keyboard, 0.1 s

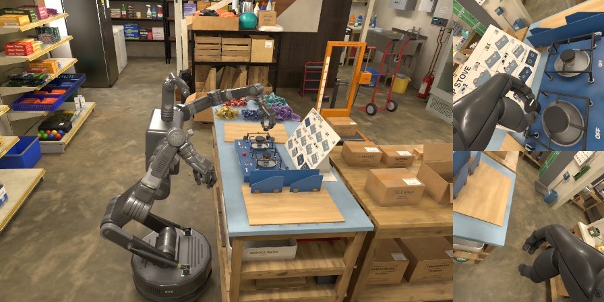R -64 720 1018, 0 100 0, 97 0 -26, 26, tips 15 26 125, 24 67 125, 6 68 125, -10 40 66, -21 39 60. L 259 769 1677, 0 100 0, -74 0 67, 23, tips 15 -28 124, 24 -66 125, 6 -67 125, -10 -43 56, -22 -42 51. Base. Camera 962, 2 49 87, 100 -3 0

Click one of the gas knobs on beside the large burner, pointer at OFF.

R> x1 L> a9 s1 q4 x15
